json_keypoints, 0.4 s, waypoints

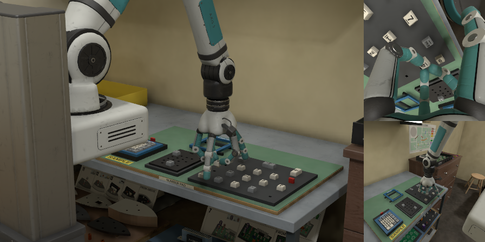R 496 -14 63, 0 -1 -100, -10 99 -1, 15, tips 0 -16 133, 90 -29 145, 9 13 133, -9 12 133, -90 -29 145. Base. Camera -658 -990 640, 69 66 -29, 69 -72 0
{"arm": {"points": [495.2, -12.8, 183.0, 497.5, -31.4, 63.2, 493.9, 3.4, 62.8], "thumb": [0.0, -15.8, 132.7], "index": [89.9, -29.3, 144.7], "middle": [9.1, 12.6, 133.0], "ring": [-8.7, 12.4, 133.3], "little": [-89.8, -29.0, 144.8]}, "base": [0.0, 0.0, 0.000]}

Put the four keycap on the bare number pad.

{"arm": {"points": [497.7, 123.2, 182.5, 498.5, 113.2, 62.5, 496.5, 133.3, 62.5], "thumb": [0.0, -9.5, 128.9], "index": [89.7, -29.1, 144.8], "middle": [5.9, 7.5, 129.2], "ring": [-5.5, 7.3, 129.5], "little": [-89.5, -29.0, 144.9]}, "base": [0.0, 0.2, 0.000]}
